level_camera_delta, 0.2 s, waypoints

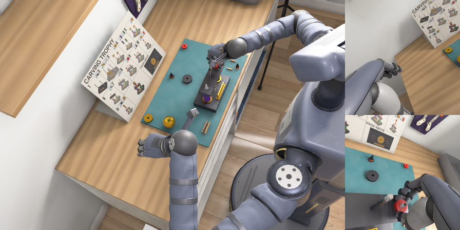R 37 1158 824, -1 100 -3, -59 2 81, 16, tips 10 32 123, 25 62 124, 5 63 125, -10 41 57, -22 42 52. L -162 952 361, 0 100 0, 91 0 -42, 96, tips 15 12 123, 21 -106 124, 4 -106 125, -13 -107 122, -28 -104 102. Base. Camera 2114, -12 88 45, 99 13 0

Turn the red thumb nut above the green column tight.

R500499502501529499485t513539479i495482493m500480490r499501499l500501500 L500500500 B500500500
